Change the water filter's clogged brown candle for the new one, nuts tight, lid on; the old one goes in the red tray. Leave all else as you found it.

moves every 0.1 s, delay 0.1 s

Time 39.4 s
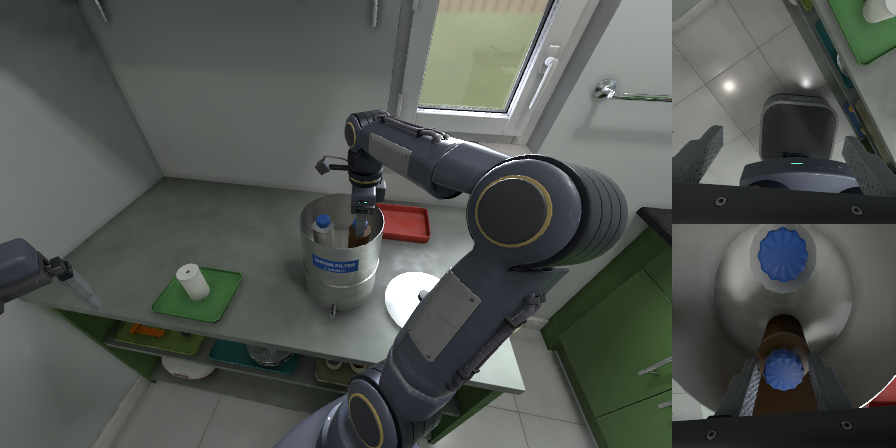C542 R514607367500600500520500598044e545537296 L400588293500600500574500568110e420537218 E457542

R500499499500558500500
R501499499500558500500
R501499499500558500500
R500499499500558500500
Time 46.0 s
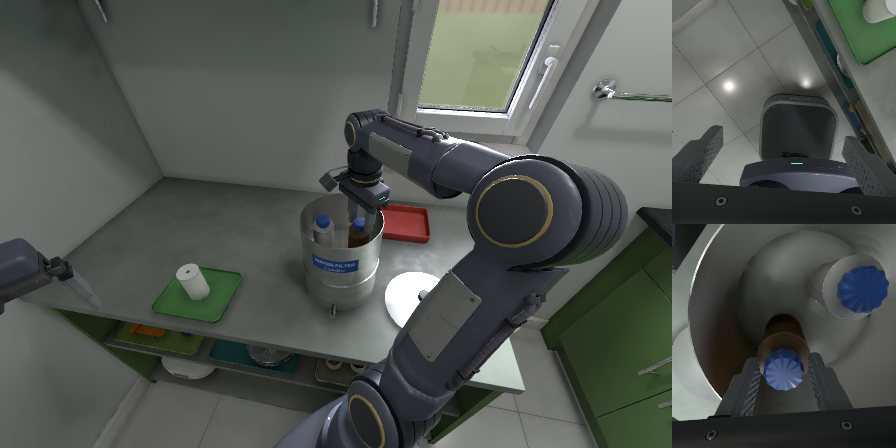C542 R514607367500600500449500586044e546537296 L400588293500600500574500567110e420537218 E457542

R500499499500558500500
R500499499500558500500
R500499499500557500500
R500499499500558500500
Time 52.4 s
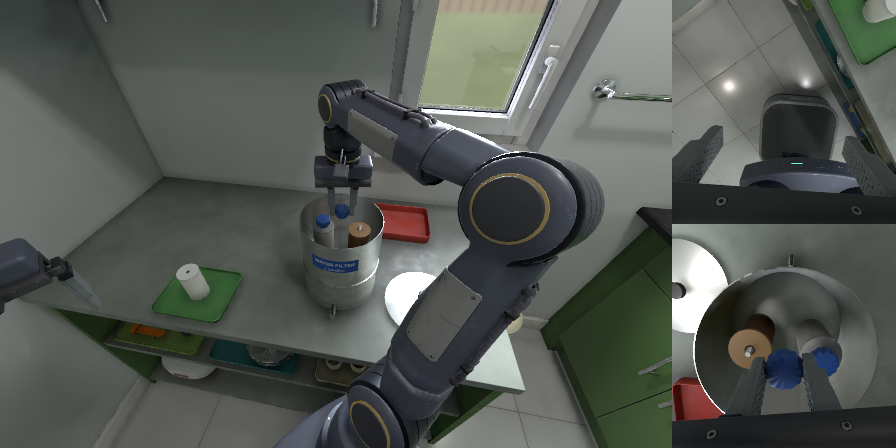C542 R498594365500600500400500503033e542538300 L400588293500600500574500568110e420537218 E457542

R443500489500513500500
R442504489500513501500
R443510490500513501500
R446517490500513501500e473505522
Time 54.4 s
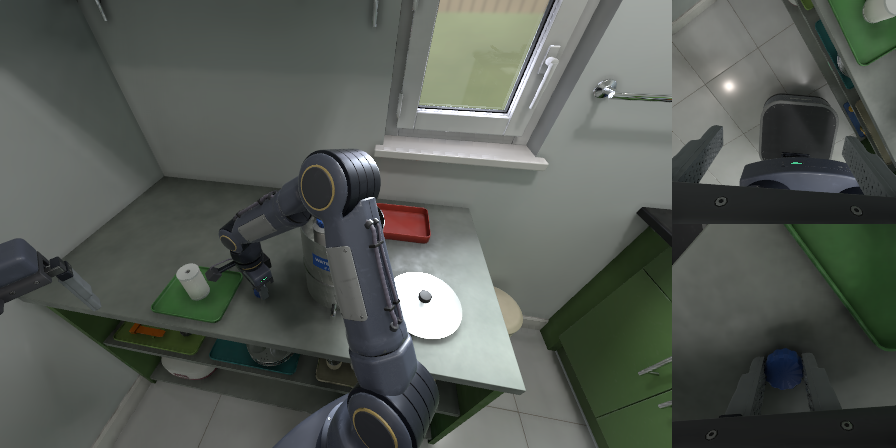C542 R447660356500600500431500572033e501551329 L400588293500600500574500567110e420537218 E457542

hold
hold
R500502499500500500514
hold
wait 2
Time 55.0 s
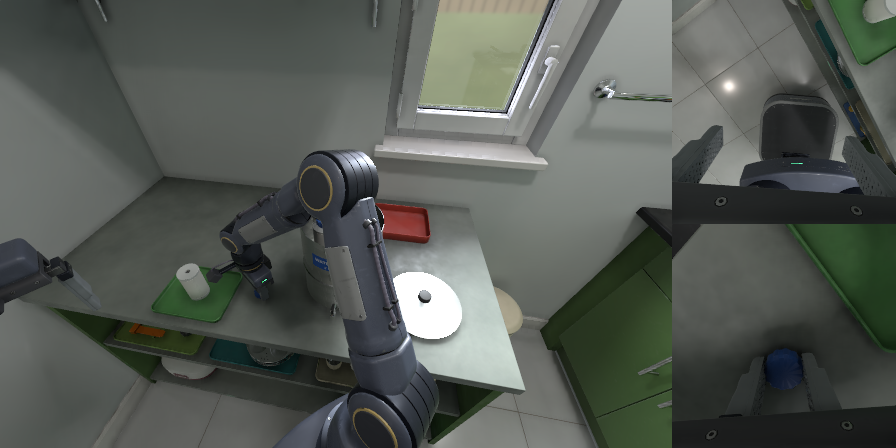C542 R447661356500600500431500572033e501552329 L400588293500600500574500568110e420537218 E457542

hold
R501501499
R501497499
R501487499
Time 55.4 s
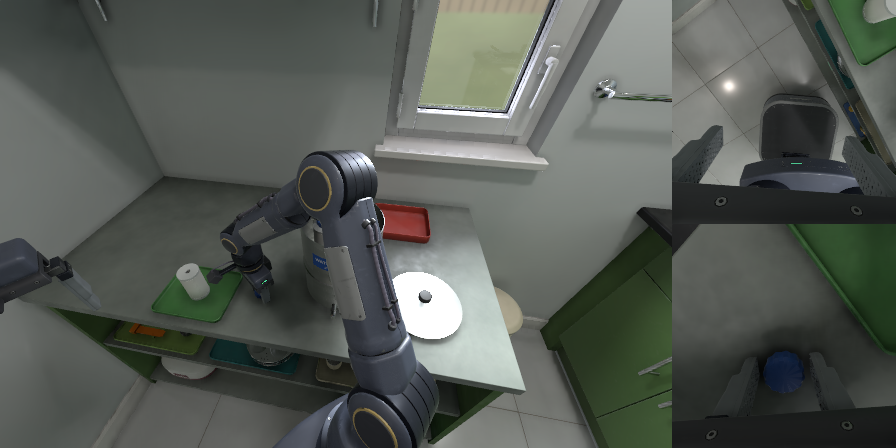C542 R447662356500600500431500572047e501552329 L400588293500600500574500568110e420537218 E457542

R500476499500501500500
R501462499500505500500
R502454500500509500522
R503447500500512500500
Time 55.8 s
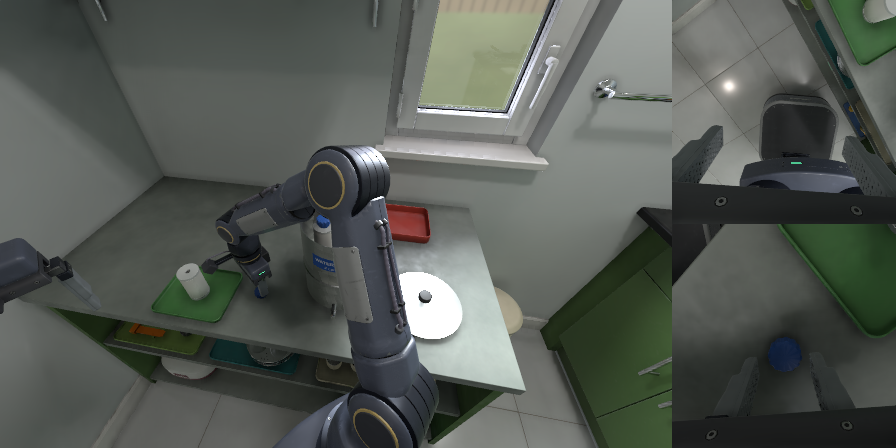C542 R448650356500600500434500575047e504549327 L400588293500600500574500567110e420537218 E457542

R506447500500513500500
R508445501500513500500
R511446501500512500500
R515446502500512500500
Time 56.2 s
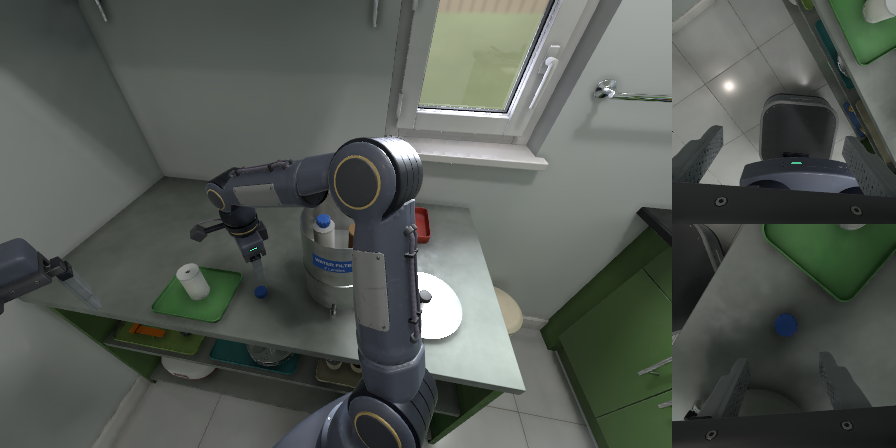C542 R450628357500600500449500586069e512543320 L400588293500600500574500567110e420537218 E457542

R519449502500513500500
R523451503500513500500
R528455503500512500500
R535459505499512499500
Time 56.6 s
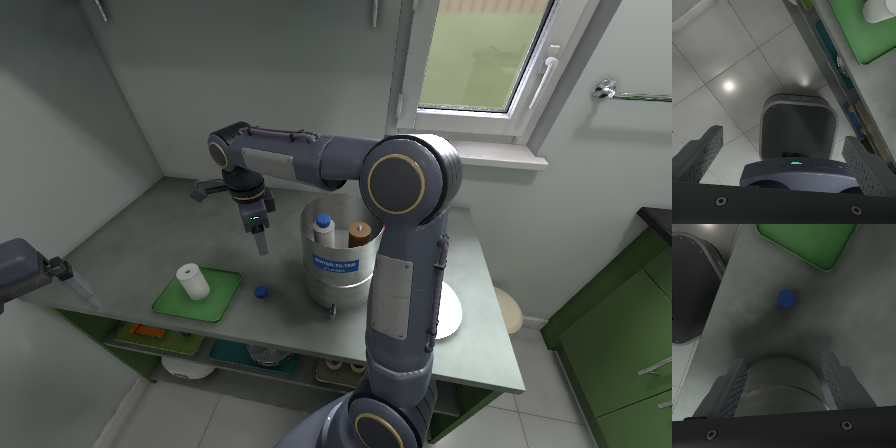C542 R458607358500600501465499594069e521539314 L400588293500600500574500568110e420537218 E457542

R541466506499512499500
R546474507500513500500
R550482507500512500500
R552491508500512500500
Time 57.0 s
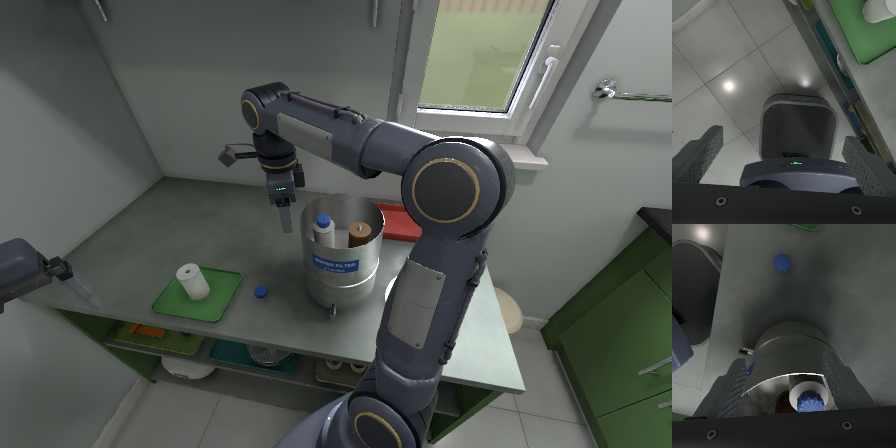C542 R476594361499600500483500599069e532538308 L400588293500600500574500568110e420537218 E457542

R554498508500513499500
R553504508500512499500
R552508507500512500500
R546510506500511500500
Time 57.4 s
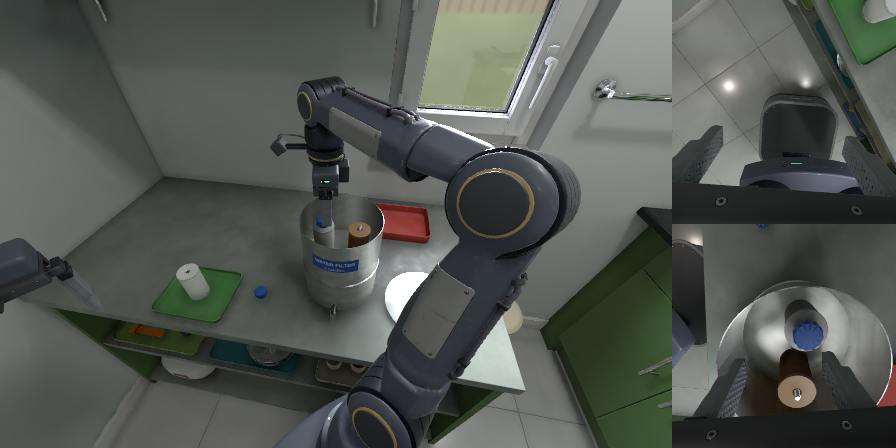C542 R498594365500600500501500600069e541537301 L400588293500600500574500568110e420537218 E457542

R539510505500509499500
R530509504500507499500
R522507503501506500500
R512503501
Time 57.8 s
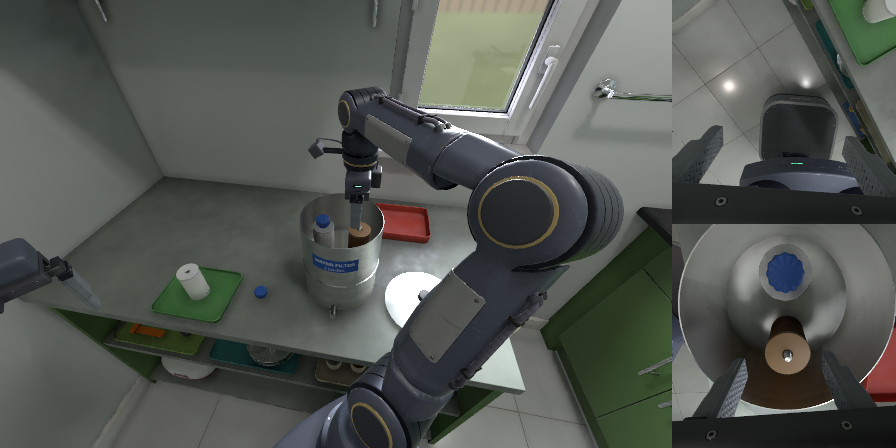C542 R513598367500600500513500599069e546538296 L400588293500600500574500568110e420537218 E457542

hold
hold
hold
R499511498
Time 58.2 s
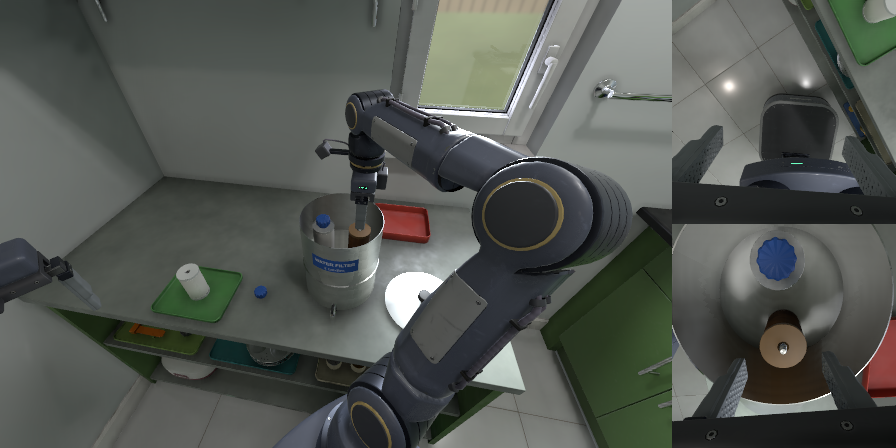C542 R515599367500600500515500599069e547538295 L400588293500600500574500567110e420537218 E457542

R499523498
R500531499499500500500
R500533499
R500529499
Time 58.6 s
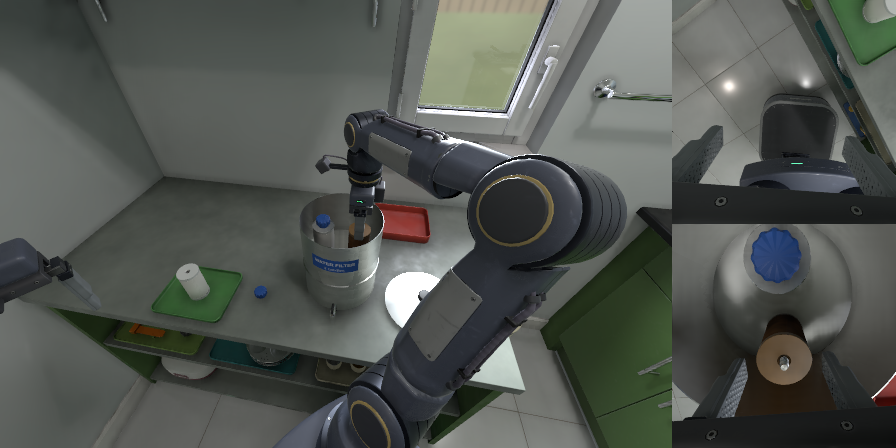C542 R514609367500600499515501599069e546538296 L400588293500600500574500567110e420537218 E457542

R500523499
R500511499
hold
hold
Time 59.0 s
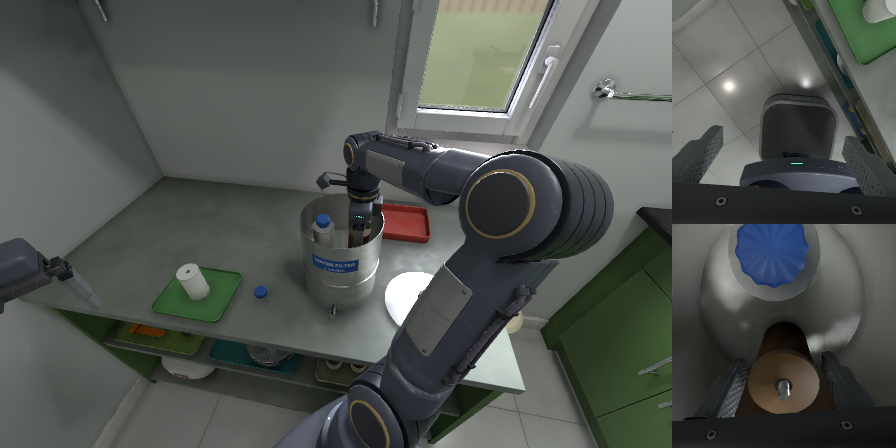C542 R514617367500600499515501599069e544537298 L400588293500600500574500567110e420537218 E457542

R501499499500500500474
hold
hold
hold
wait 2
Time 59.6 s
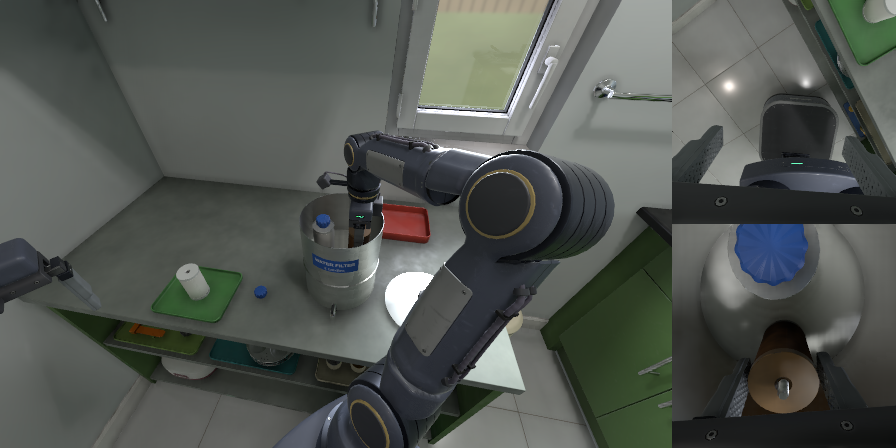C542 R514617367500600499515501599054e544537298 L400588293500600500574500568110e420537218 E457542

hold
hold
R500492499
R500483499
R500470499501500500500
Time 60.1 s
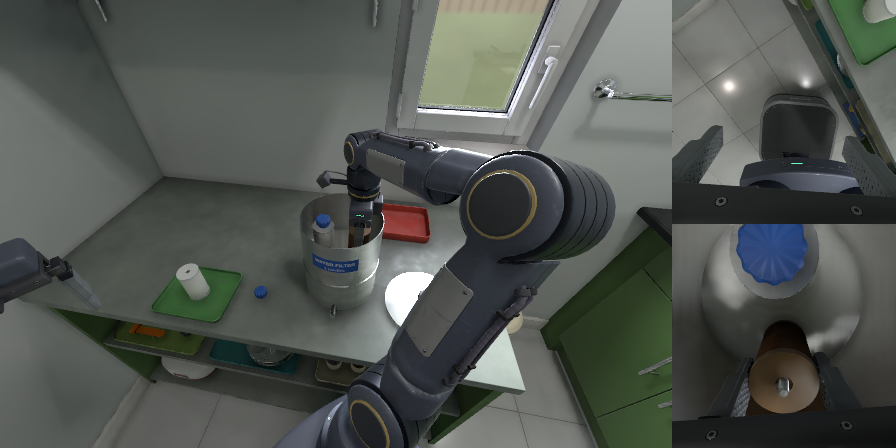C542 R514614367500600499515501599054e545537297 L400588293500600500574500567110e420537218 E457542

R500460499
R500451499
R499447499
R500449499
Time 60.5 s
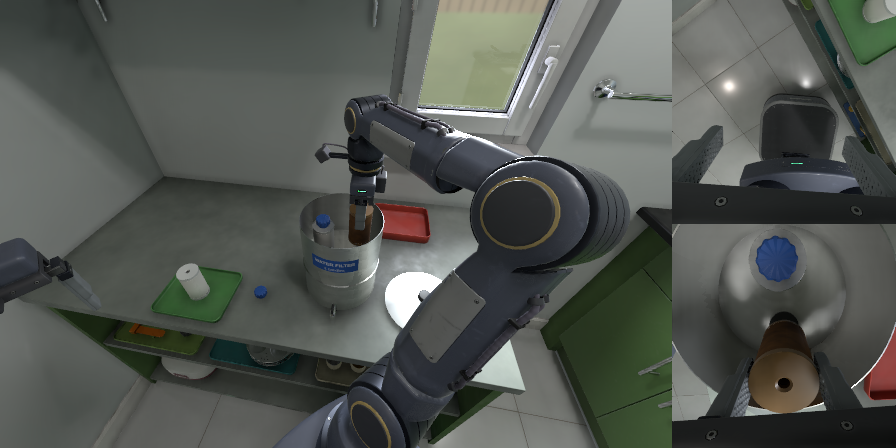C542 R514598367500600500515500599054e546538296 L400588293500600500574500567110e420537218 E457542

R501456500
R505467508
R511478518
R520487530
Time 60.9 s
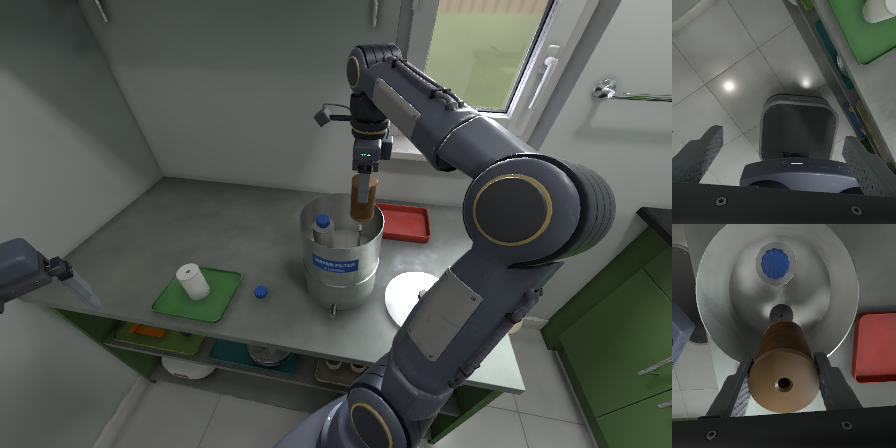C542 R516582370500600500515500599054e545538297 L400588293500600500574500568110e420537218 E457542

R526494539
R530502544
R530510546
R528519543
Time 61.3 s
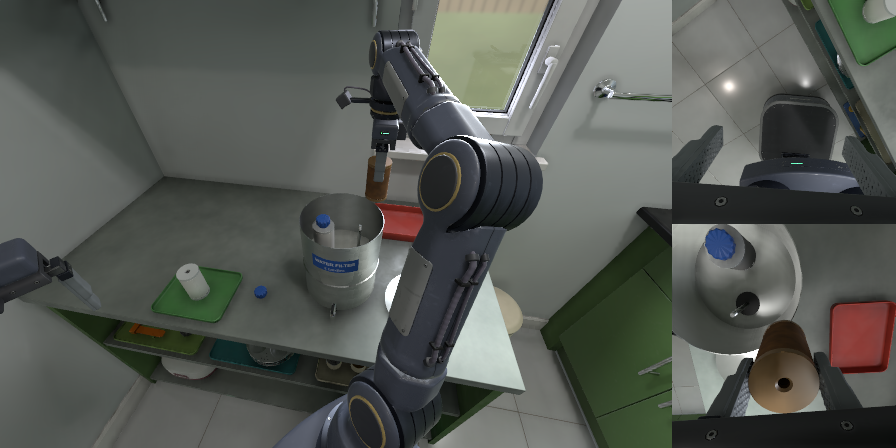C542 R528582388500600499515501599054e534540313 L400588293500600500574500567110e420537218 E457542

R528526541
R525533537
R523537534
R521541531
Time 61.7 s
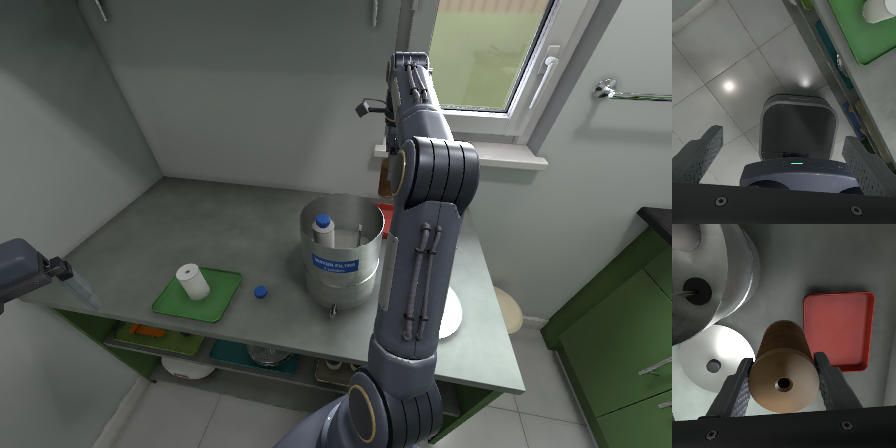C542 R537593403500600499515501599054e531546324 L400588293500600500574500567110e420537217 E457542

R519543528
R517546525
R514547522
R512550518
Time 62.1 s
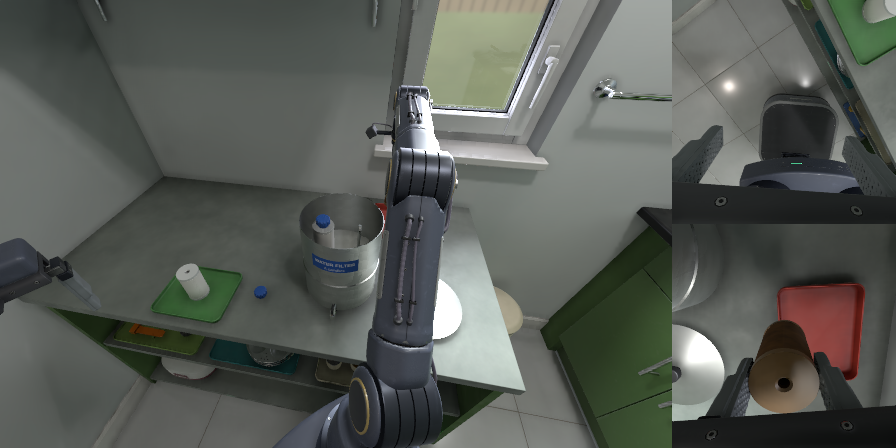C542 R545612415500600499515501599054e532555336 L400588293500600500574500567110e420537217 E457542

R509551514e499519518
R506548508
R503543503
R501533500
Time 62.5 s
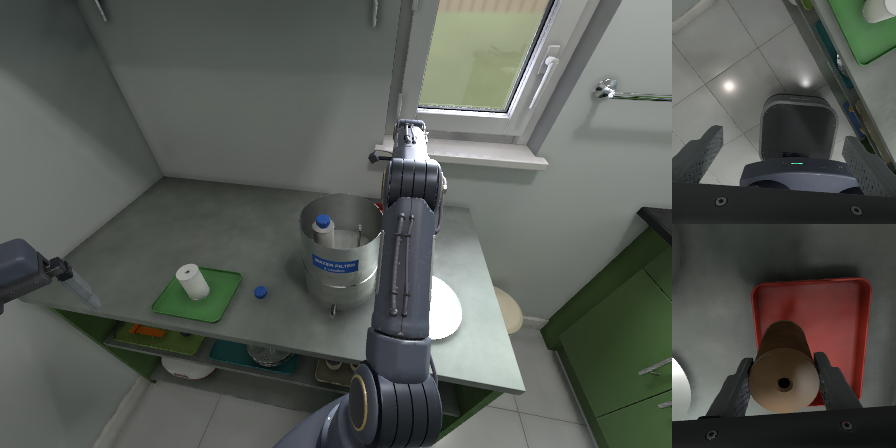C542 R549635421500600500515500599054e532564345 L400588293500600500574500567110e420537217 E457542

R500526499
R500518499
R500513498
R500508498
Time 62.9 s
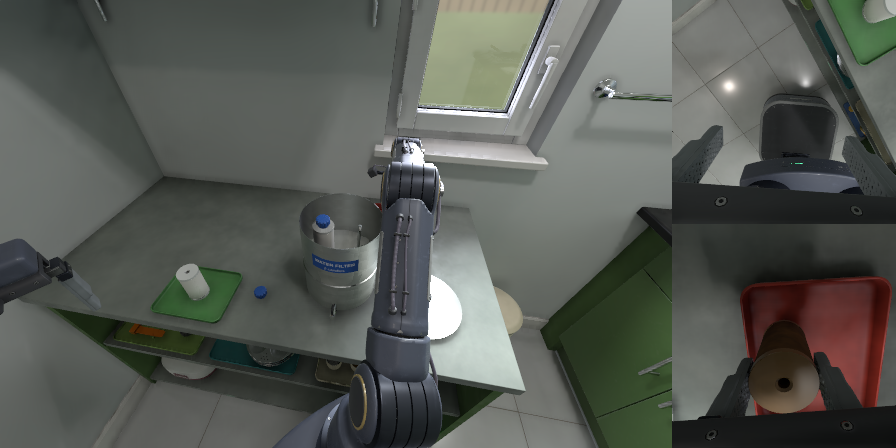C542 R549644421500600500515500599054e532566346 L400588293500600500574500568110e420537217 E457542

R500505499
hold
hold
hold
R500501499500500500514
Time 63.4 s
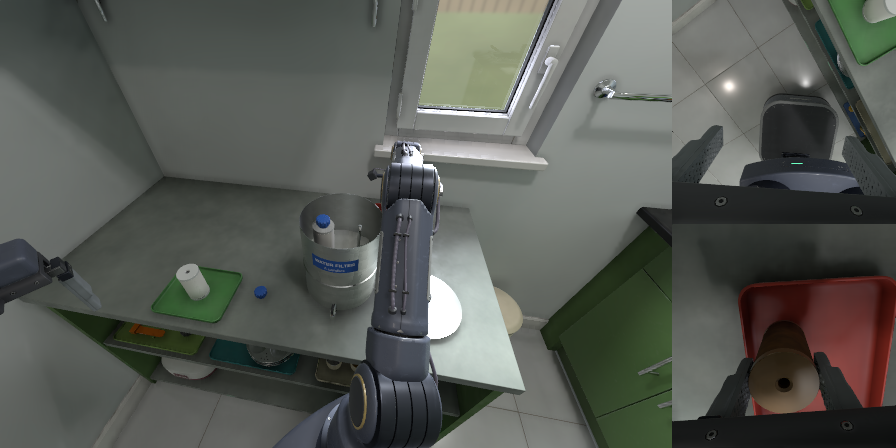C542 R549646421500600500515500599054e532567347 L400588293500600500574500567110e420537218 E457542

hold
hold
hold
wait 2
R499492498
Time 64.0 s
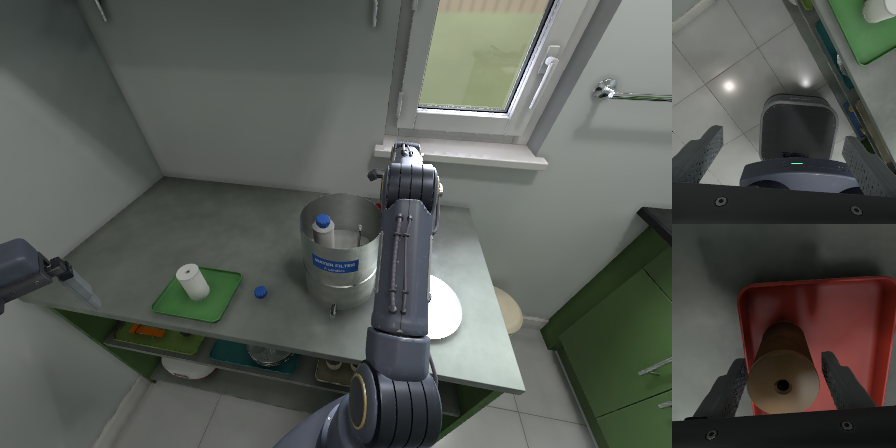C542 R549647421500600499515501599068e532567347 L400588293500600499574500567110e420537218 E457542

R499481498
R497473499
R494473499
R484478498
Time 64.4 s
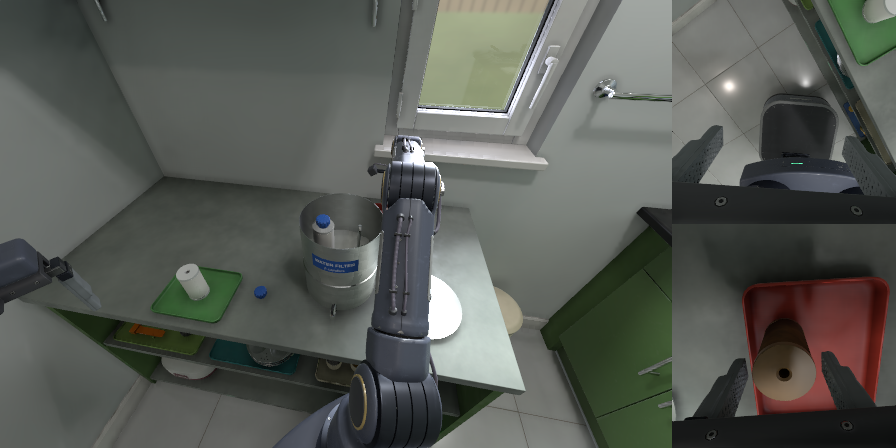C542 R548639421500600500515500599068e532565345 L400588293500600500574500568110e420537217 E457542

R470484497
R457489496
R450493495
R446494496
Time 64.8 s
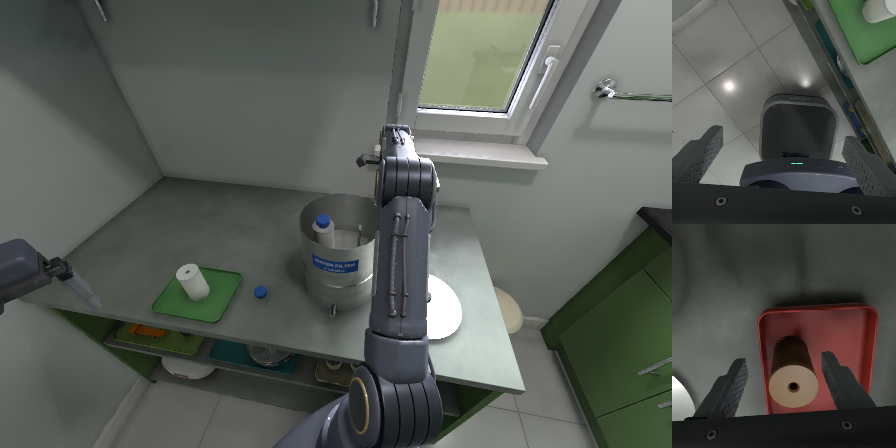C542 R537634420500600500515500599068e528562343 L400588293500600499574500568110e420537217 E457542

R444495496
R444496495
R443497494
R443498493
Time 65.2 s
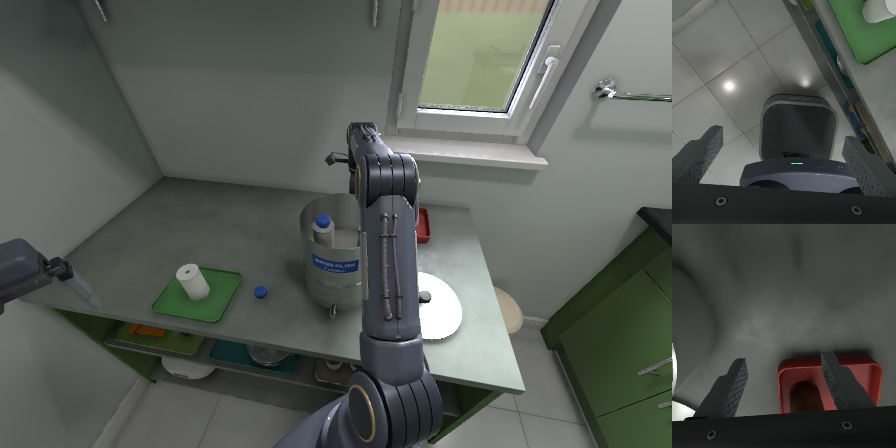C542 R514632419500600500515500599068e519560342 L400588293500600499574500567110e420537217 E457542

R445498491
R446498488e473500495
R445498484
R448498480500501500500
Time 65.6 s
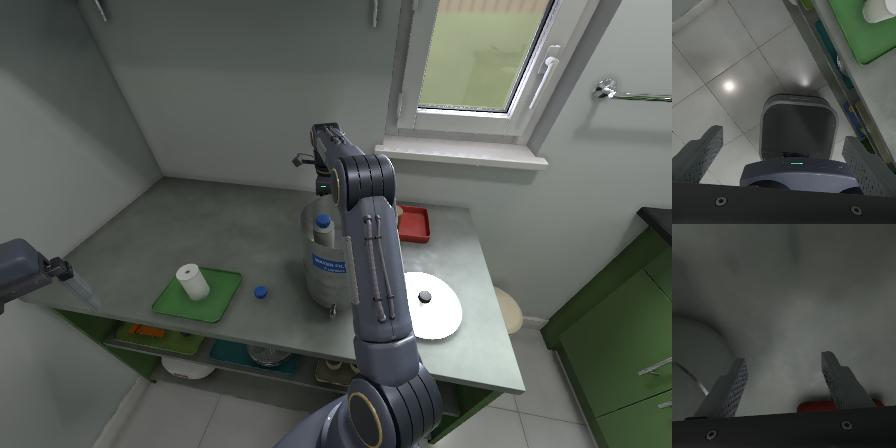C542 R491632416500600500515500599068e509560340 L400588293500600499574500567110e420537217 E457542

R449499477
R450498475
R451498474
R452499472
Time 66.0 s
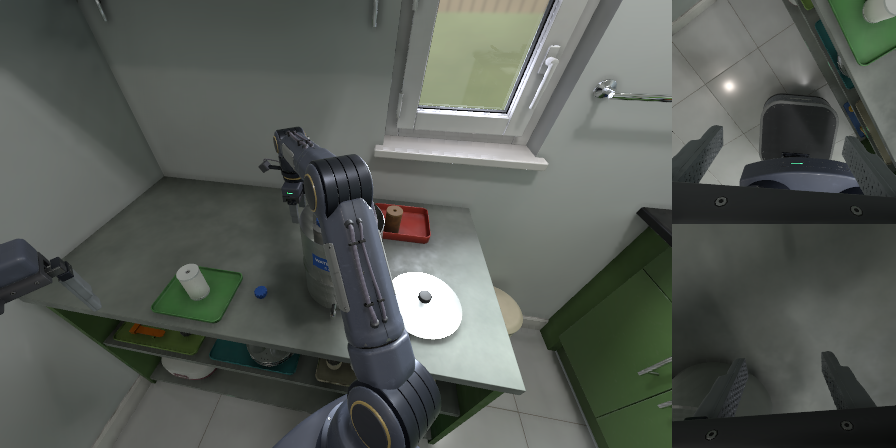C542 R466631406500600500516500599068e498558335 L400588293500600500574500567110e420537217 E457542

R453499470
R453499468
R454499466
R455499466
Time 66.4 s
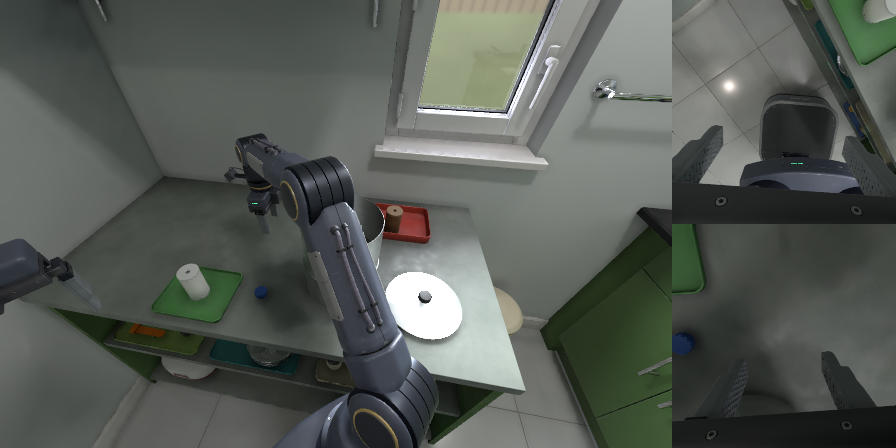C542 R449631395500600500516500599068e492557331 L400588293500600500574500568110e420537217 E457542

R456498465
R456499464
R458499463
R459499463
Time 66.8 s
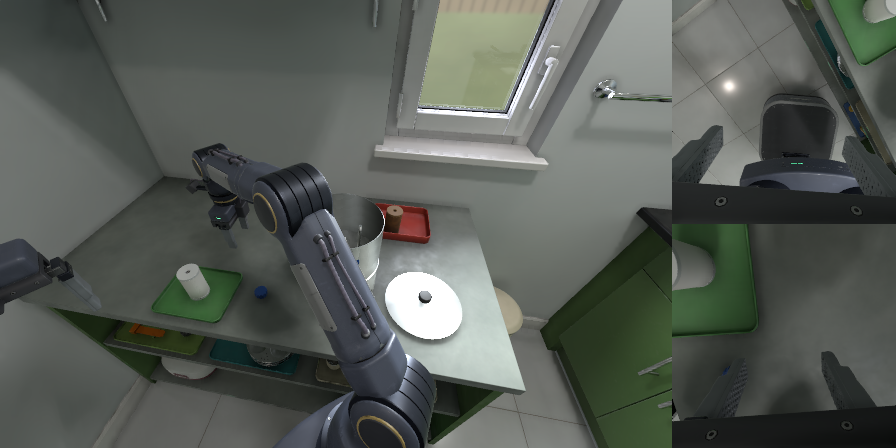C542 R430631381500600500516500599068e484557325 L400588293500600500574500568110e420537217 E457542

R458499462
R462499465e476508483
R467499467
R473499472
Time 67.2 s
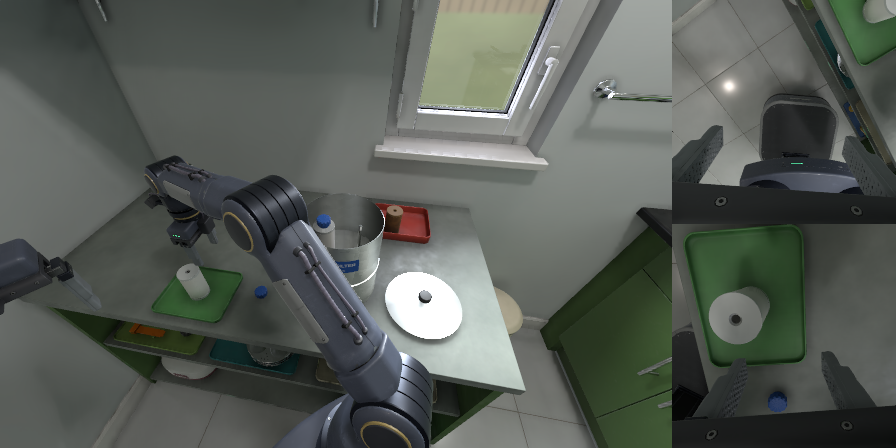C542 R413631366500600500516500599068e475559319 L400588293500600500574500568110e420537218 E457542

R480500480
R488500488
R495499494
hold
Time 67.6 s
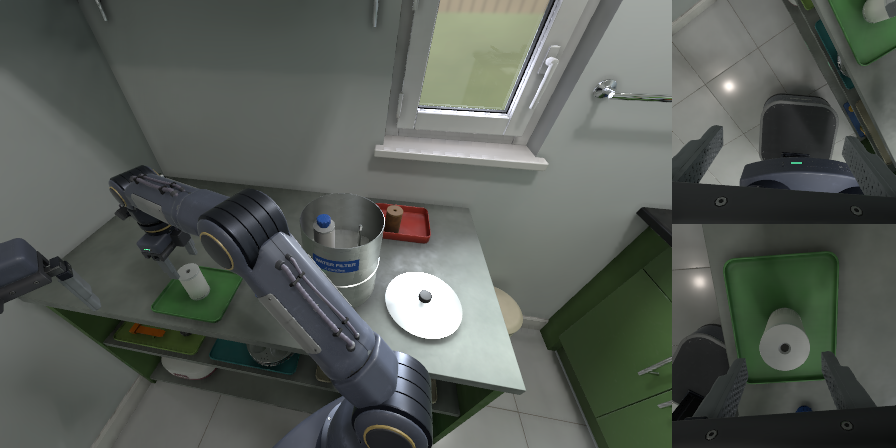C542 R404631357500600500516500599068e469561315 L400588293500600500574500567110e420537218 E457542

R501499499
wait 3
R502500501
hold
hold
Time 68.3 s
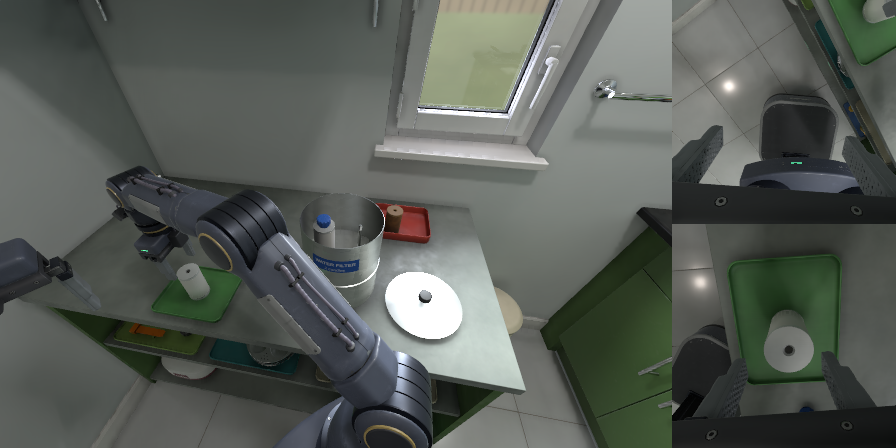C542 R404631357500600500516500599068e469561315 L400588293500600500574500568110e420537218 E457542

hold
R500508501
R500517503
R500526502
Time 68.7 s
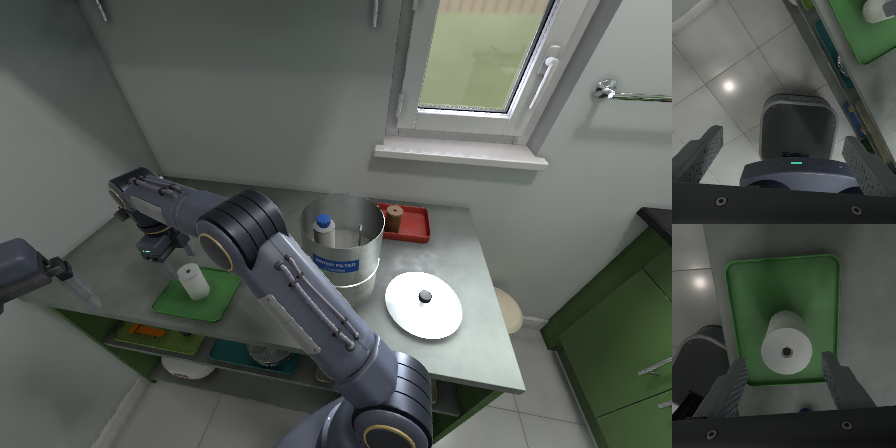C542 R404634358500600500516500599068e468562316 L400588293500600500574500567110e420537218 E457542

R501527501
R501525500
R501518500
R501509499
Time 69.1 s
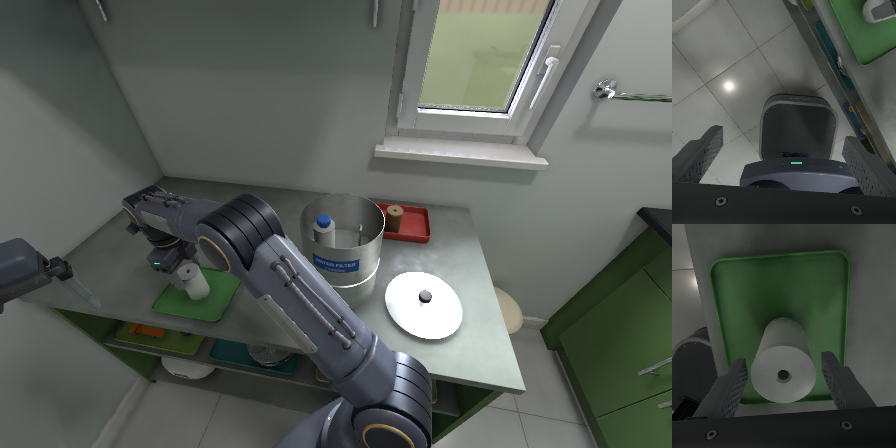C542 R404644358500600499516500599068e467565317 L400588293500600500574500567110e420537218 E457542

R501503499
hold
R501499500501500500474
hold
hold
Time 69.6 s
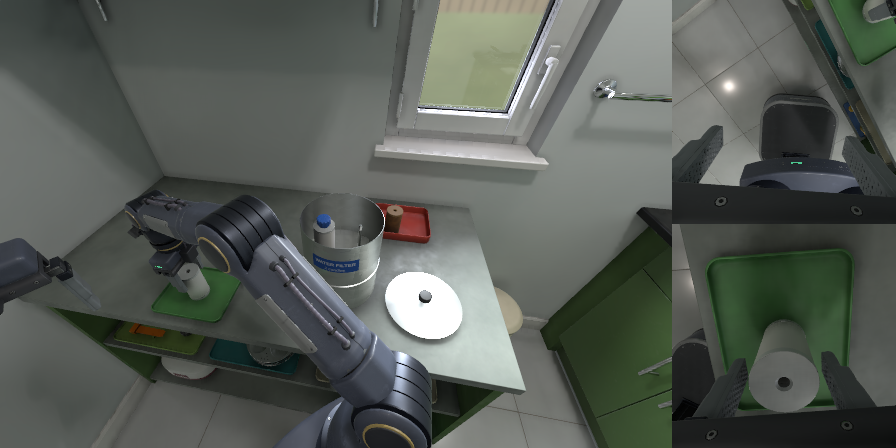C542 R404645358500600500516500599068e467565317 L400588293500600500574500567110e420537218 E457542

R501499499
hold
hold
hold
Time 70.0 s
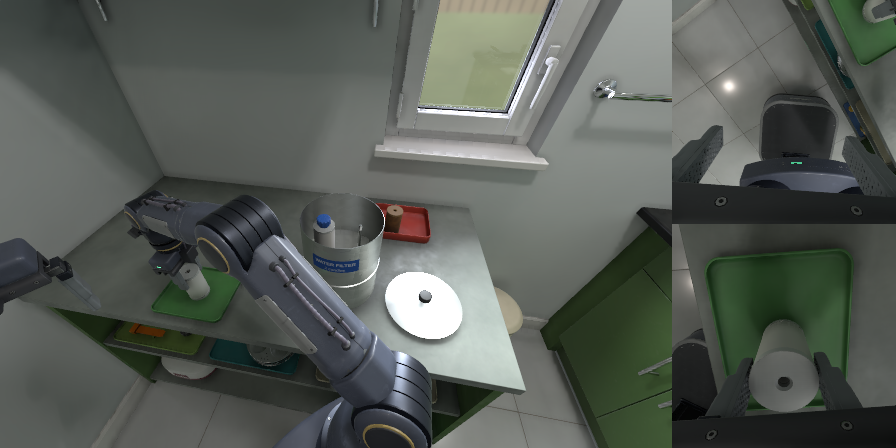C542 R404645358500600500516500599054e467565317 L400588293500600500574500568110e420537218 E457542

hold
R501492500
R501483500
R501471500
R503462499
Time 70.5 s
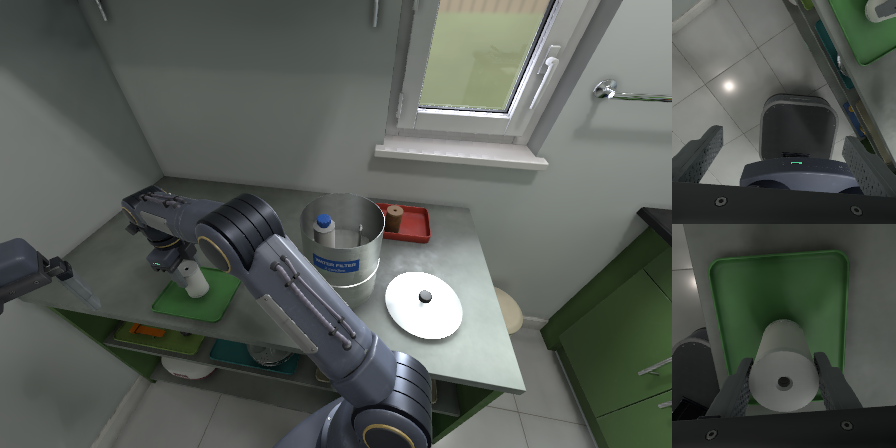C542 R404641358500600500516500599054e468564316 L400588293500600500574500567110e420537218 E457542

R506453499
R510448500
R516446501
R522448501500501500500
